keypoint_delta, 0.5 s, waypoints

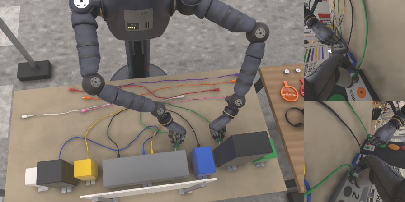R 151 1221 279, -1 66 -75, 98 14 11, 2, tips 18 35 125, 16 58 126, 7 45 63, -11 43 56, -22 42 51. L 364 1223 307, 20 66 -72, 98 -14 14, 2, tips 13 -34 124, 16 -57 125, 6 -45 63, -10 -43 55, -22 -42 51. Base. Camera 1274, 2 92 39, 100 -2 0

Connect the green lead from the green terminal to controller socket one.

R489505492529493494519491497t499512496i501489496m500500500r500500500l500500500 L497503486501496497510495497t501489497i502510496m500500500r500500500l500500500 B500500500
